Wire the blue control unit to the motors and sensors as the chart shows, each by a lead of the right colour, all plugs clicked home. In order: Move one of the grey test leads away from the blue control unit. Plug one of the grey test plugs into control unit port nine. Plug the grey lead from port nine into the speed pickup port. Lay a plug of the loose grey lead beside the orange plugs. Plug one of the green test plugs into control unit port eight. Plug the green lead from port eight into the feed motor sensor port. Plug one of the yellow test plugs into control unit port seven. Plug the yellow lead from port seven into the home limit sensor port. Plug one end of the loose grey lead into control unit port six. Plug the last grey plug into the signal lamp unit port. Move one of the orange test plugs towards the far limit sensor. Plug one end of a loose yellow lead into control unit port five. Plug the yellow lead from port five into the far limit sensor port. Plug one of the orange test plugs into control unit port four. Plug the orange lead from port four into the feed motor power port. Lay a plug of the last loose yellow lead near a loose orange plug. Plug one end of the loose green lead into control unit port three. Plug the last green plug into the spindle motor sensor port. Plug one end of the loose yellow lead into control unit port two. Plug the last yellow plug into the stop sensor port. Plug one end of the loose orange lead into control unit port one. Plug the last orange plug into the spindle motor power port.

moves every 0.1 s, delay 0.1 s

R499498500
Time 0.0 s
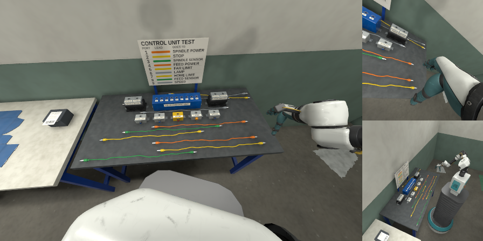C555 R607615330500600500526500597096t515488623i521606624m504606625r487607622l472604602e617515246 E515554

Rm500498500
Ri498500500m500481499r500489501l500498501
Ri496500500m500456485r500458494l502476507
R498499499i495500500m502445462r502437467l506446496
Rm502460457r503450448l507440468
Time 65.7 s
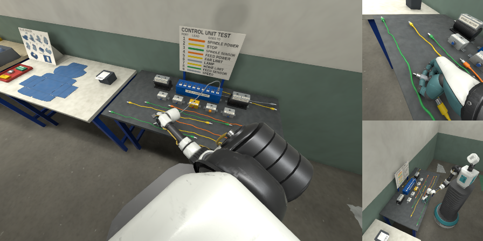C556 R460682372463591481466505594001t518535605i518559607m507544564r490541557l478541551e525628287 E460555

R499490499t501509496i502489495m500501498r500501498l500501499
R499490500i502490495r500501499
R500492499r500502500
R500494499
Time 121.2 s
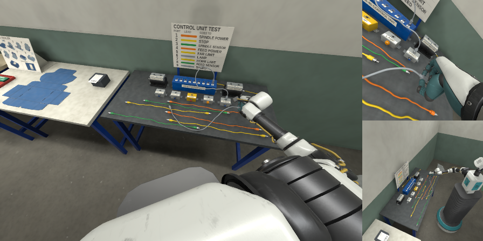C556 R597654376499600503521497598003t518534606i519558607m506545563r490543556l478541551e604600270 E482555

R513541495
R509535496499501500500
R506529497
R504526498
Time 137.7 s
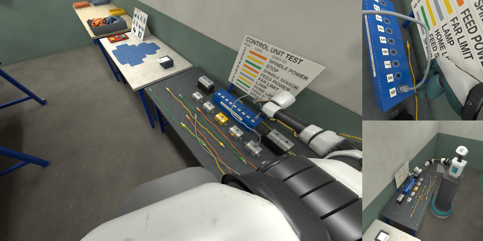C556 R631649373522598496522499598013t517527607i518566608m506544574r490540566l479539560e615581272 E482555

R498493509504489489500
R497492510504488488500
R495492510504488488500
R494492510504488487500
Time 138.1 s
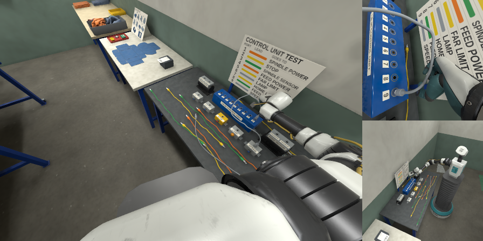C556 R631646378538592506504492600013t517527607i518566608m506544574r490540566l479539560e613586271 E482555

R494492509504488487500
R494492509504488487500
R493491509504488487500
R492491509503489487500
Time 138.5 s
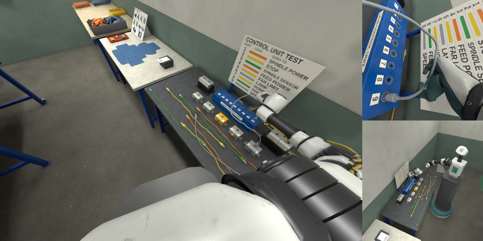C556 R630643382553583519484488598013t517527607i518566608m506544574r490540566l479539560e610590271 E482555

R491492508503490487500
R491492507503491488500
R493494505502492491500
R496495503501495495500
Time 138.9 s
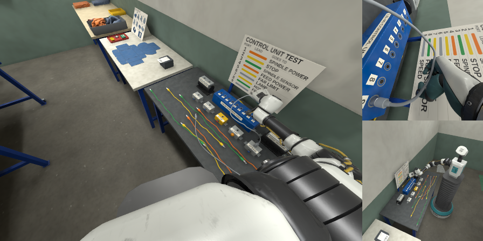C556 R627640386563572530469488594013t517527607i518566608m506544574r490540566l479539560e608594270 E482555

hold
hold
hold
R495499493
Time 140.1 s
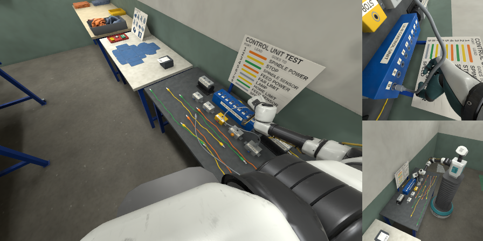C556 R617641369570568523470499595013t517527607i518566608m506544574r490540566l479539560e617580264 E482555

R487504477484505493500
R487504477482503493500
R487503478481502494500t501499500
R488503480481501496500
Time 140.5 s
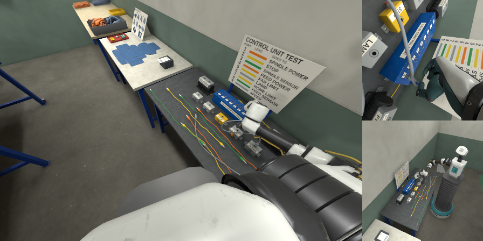C556 R613643360576565505475522594013t517528606i518566608m506544574r490540566l479539560e613589263 E482555

R489503481481500498500t501499501
R490502481481498499500t501499501
R490502481481497500500
R491501482482496501500
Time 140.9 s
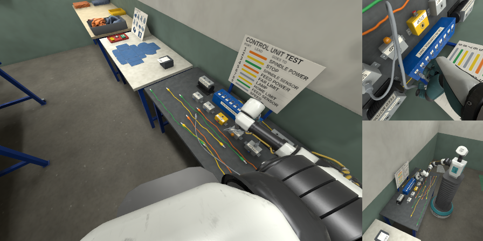C556 R608644350578562487474550582014t517527606i518566608m506544574r490540566l479539560e607597264 E482555

R491502483481495502500
R492501484482494503500
R491502484483494504500
R492501484483493505500
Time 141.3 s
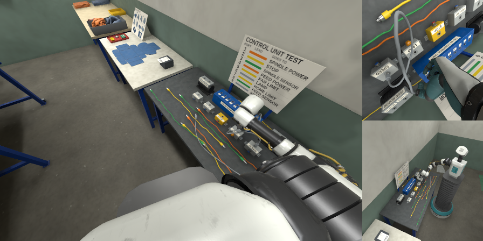C556 R605645344577560479466567566014t518526606i518566608m506544574r490540566l479539560e607598266 E482555

R492502484483492506500
R493502484484491506500
R492502485485491507500t499500500
R492502485486491508500
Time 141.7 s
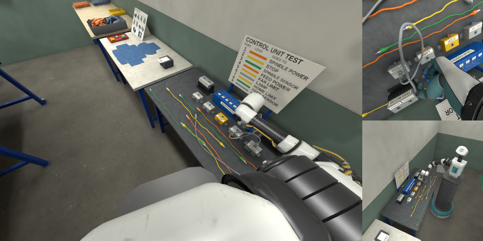C556 R602647337575561474453577544014t518526606i518566608m506544574r490540566l479539560e608595268 E482555

R492502486486491508500t500501500
R493502486487490509500
R493503486487490510500
R494503486488490510500
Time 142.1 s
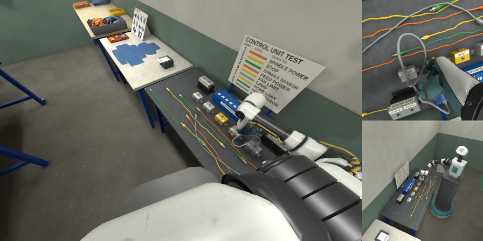C556 R599649330570566472437575517013t517527607i518566608m506544574r490540566l479539560e612588270 E482555

R494504486489490510500
R494503486489489510500
R493504486489488511500
R494504487490488512500t500499500
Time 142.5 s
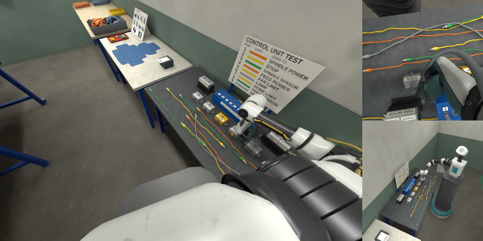C556 R597651325565570472426567497013t517527606i518566608m506544574r490540566l479539560e613585270 E482555

R495504487490489512500
R495505487491489512500
R494505488492489512500
R495505487492489513500
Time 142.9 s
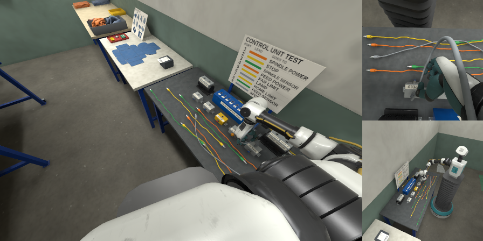C556 R594654319557578473418552476014t517526606i518566608m506544574r490540566l479539560e614584270 E482555

R494505487492488513500
R495506488493488513500t500501500
R495507488493489514500
R495507488493489514500
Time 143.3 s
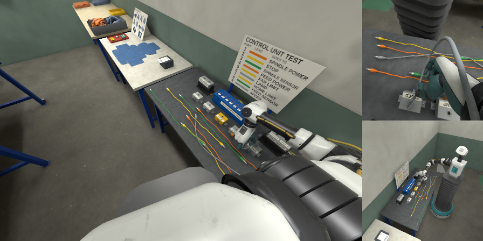C556 R592657314546585473416532457014t517526607i518567608m506544574r490540566l479539560e614585270 E482555

R495507488494489514500
R495510489495490513500
R497515490496491511500
R497522494497494507500
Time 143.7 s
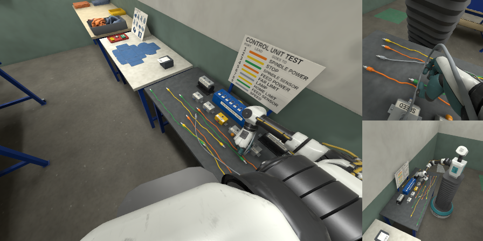C556 R590663309531591472420509441014t517527607i518567608m506544574r490540566l479539560e610592268 E482555

R498527496498497504500
R498524498
R499518500
R499510500
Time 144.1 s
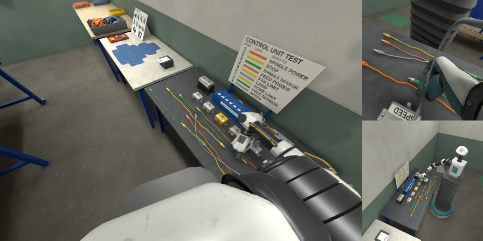C556 R589673308528591471421505439013t517527607i518567608m506544574r490540566l479539560e602604266 E482555

hold
hold
hold
hold
R504503497500503500500t500502499i500498499
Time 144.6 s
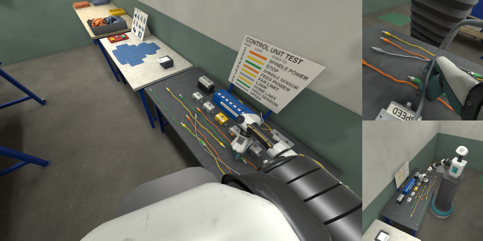C556 R589674308529591471421505439013t517527607i518567608m506544574r490540566l479539560e601605266 E482555

R508507494500505500500t501506498i501494498m500500497r500500498l500500498
R507510493500505500500t501510496i501491496r500500497l501500497
R504512496500503500500t501509497i501492497m500500497r500500497
R501511498t499496502i499504502m500500502r500500502l500500502
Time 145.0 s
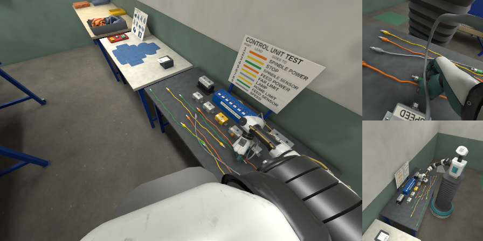C556 R592679306527591469418505444000t518536603i519558604m507544571r490540563l479539557e601604265 E482555

R499505500t499491504r500500502l500500502
Rt499492503r500500502
Rt500498501r500500501l500500501
hold
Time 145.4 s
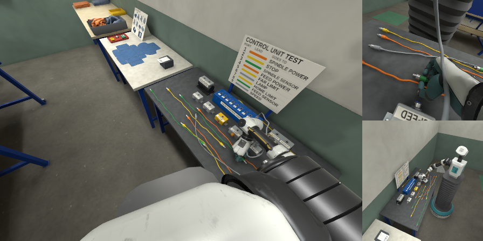C556 R592680306527591469418505444011t517528607i518565607m507544574r490540565l479539559e600606265 E482555

R498495501t500499499i500502500
R495489504
R493485506500501500500t500498500
R493484507
R494487505
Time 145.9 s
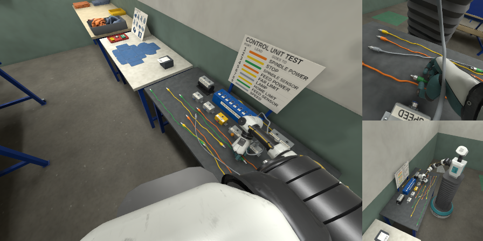C556 R591677307527591469417505444013t517527606i518567607m507544574r490540566l479539560e601604265 E482555

R496493502
hold
hold
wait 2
R504502496504500502500t500502500i500498500
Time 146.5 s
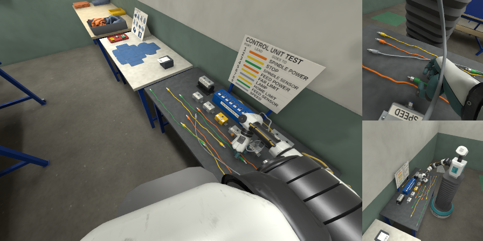C556 R590674308526591469417505444014t517527606i518567607m507544574r490540566l479539560e602603266 E482555

R507506492508500504500t500506498i500495498m500500498r500500498l500500498
R507509491507500504500t500503499i500498499m499500500r499500500l500500499
R503511494505500503500t501506498i501495498m500500498r500500498l500500498
R501511498503500502500t500498501i500502501m500500502r500500501l501500501
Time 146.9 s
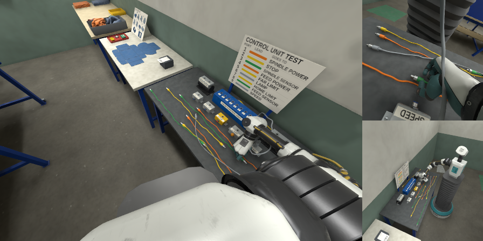C556 R592677306523594476417506445008t517531605i518563606m506544573r490540565l478539559e607597263 E482555

R499510499
R499508500m500500502
R499506500
hold
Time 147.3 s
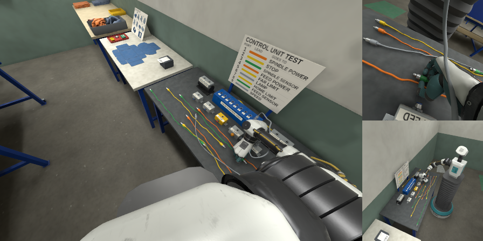C556 R592682306521595479417506445010t518530605i518565607m506543574r490540566l479539560e605601262 E482555

hold
Rt499504502i500496501
Rt499504501
Rt499501501i500495500
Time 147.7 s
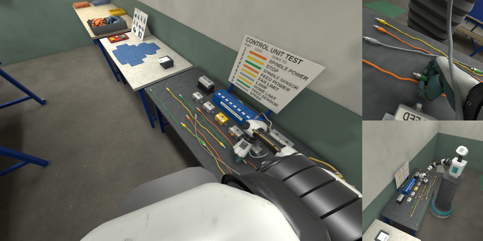C556 R593682306521595479417506445009t518530605i518565608m506543574r490540566l479539560e605601262 E482555

Rt499497501i500494500
Ri501495500
R498501499t499499501i500499499
Rt500510498i502492495m500500498r500500499l500500499
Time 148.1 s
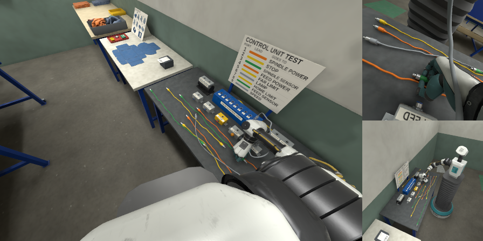C556 R592682306521595479417506445006t518530605i518558609m506543574r490540566l479539560e605601262 E482555

Rt501519492i503484489m500500497r500500497l500500497
Rt502525487i505479485m500500497
Ri504479485m500500497r500500497l501500497
Rt502524486m500500497r500500497l501501497
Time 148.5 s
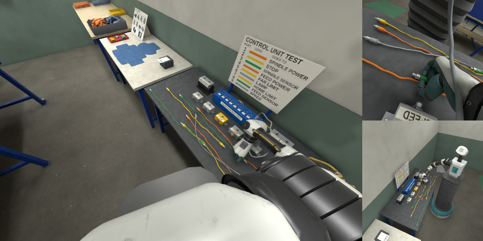C556 R593682306521595479417507445003t519533605i519557607m506543571r490540563l479539557e605601262 E482555

Rt502524486i505478484m500500497
Rm500500497r500500497l500500498
Rt502524485m500500497l500500498
Ri505477483m500500497r500501497l500500498
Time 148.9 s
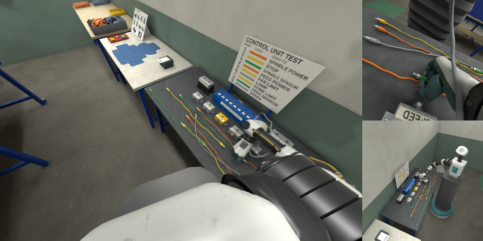C556 R593682306522595479417507445002t519534606i518558608m507544568r490540560l479540554e605601262 E482555

R498500498
R498498498m500501497l500501499
R498496498r500501499l500501499
R498494498
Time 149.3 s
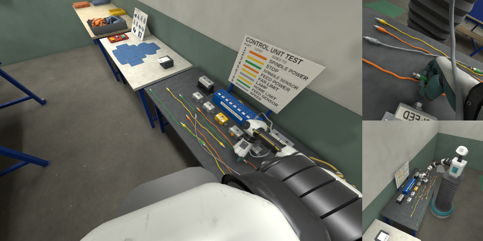C556 R592682306521595479417506445002t519534606i519558608m507544564r490541557l479540552e606600262 E482555

R499491499
R499490500t502524484i505476482r499501499l500501499
R499491500
R499492500
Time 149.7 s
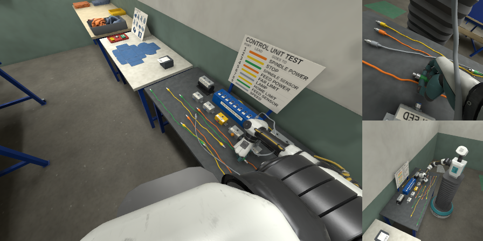C556 R592679306521595479417506445002t518534606i519558608m507545563r490542556l478541551e608596262 E482555

hold
hold
hold
hold
hold
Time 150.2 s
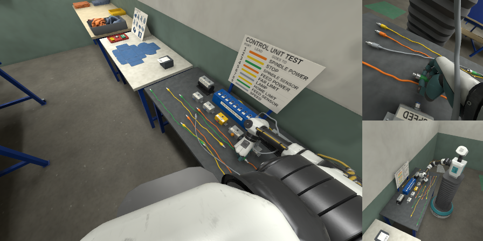C556 R592678306521595479417506445002t518534606i519558609m507545563r490542556l478542551e609595263 E482555

R499499501
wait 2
R499498500
hold
R498498499
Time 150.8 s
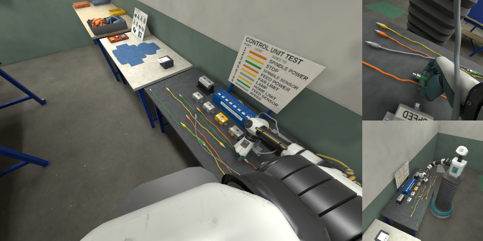C556 R592678306521595479417506445002t518534606i519558609m507545563r490542556l478542551e609596263 E482555

R495498494
R492499488
R489499482
R487498480
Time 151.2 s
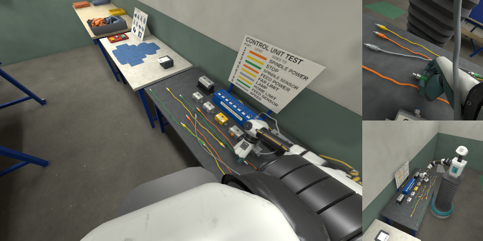C556 R589678301521595479417506445002t518534606i519558609m507545563r490542556l478542551e611593260 E482555

R489496485501502497500
R493495492502504494500
R498493502504507490500
R501492511506509487500
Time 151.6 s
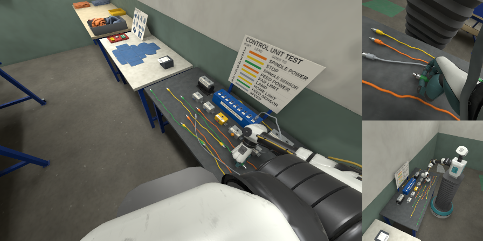C556 R587676298528594480415515450002t518534606i519558609m507545563r490542556l478542551e614587259 E482555

R503491515507510486500
R504491516507510486500
R505490517507510486500
R504490517508511486500
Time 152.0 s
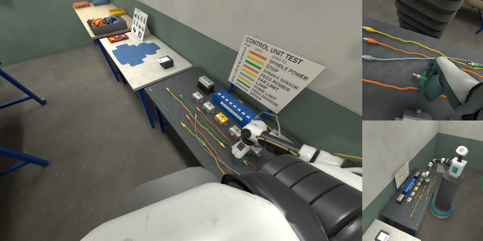C556 R590673304544588484414537465002t518534606i519558609m507545563r490542556l478542551e616584260 E482555

R504490516508511486500
R505490516508511486500
R505490516508511487500
R504490517508511488500
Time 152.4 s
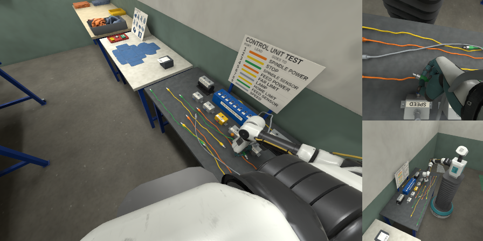C556 R593669310557581485418554482002t518534606i519558609m507545563r490542556l478542551e616584260 E482555

R504489517509511487500
R505489517509511487500
R505489516509511488500
R505489517510512488500
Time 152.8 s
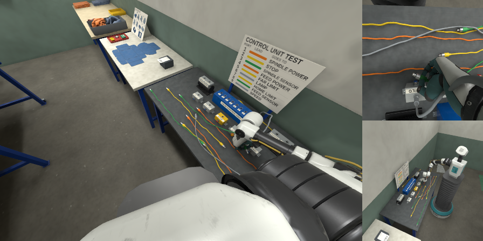C556 R596664318569570483429571505002t518534606i519558609m507545563r490542556l478542551e612592259 E482555

R505489517510511488500
R505489517510511488500
R506489518511511489500
R506489518511511489500
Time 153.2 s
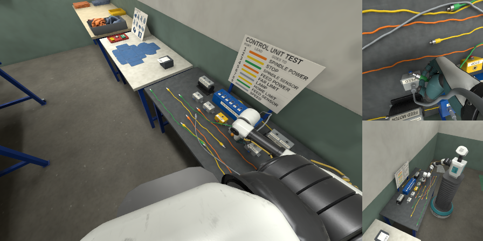C556 R599660326577561481445579528002t518534606i519558609m507545563r490542556l478542551e605601258 E482555

R505489518511510489500
R505489518512510489500
R506488519512510489500
R507489519512510489500
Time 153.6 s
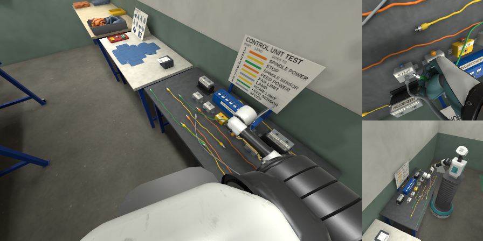C556 R603655333582552477463579548002t518534606i519558609m507545563r490542556l478542551e597610260 E482555

R506489519513510489500
R506489518513509490500
R507489518514509490500
R507489519514509490500
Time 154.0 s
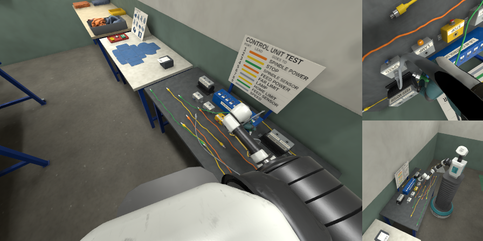C556 R606651340586545475480574565002t518534606i519558609m507545563r490542556l478542551e591615263 E482555

R507489520514508490500
R507490520515507490500
R507491520515506491500
R508491520516506491500
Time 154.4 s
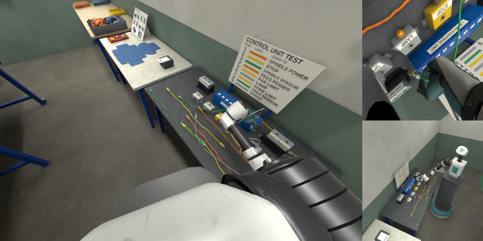C556 R610647348588538473499560580002t518534606i519558609m507545563r490542556l478542551e584619267 E482555

R508491520516506491500
R508491520516505491500
R508492520516503491500
R508493521517503491500
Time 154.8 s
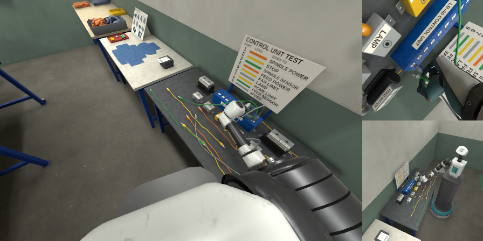C556 R614644358591532474514536592002t518534606i519558609m507545563r490542556l478542551e578620272 E482555

R508494521518503491500
R509495521517502492500
R509497520517500492500
R508499519516499493500
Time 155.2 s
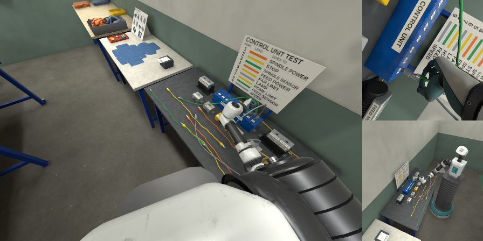C556 R618642367594527478520510597002t518534606i519558609m507545563r490542556l478542551e575620276 E482555

R505505514512499494500
R503510509507499496500
R501513503
R500512500501500500500
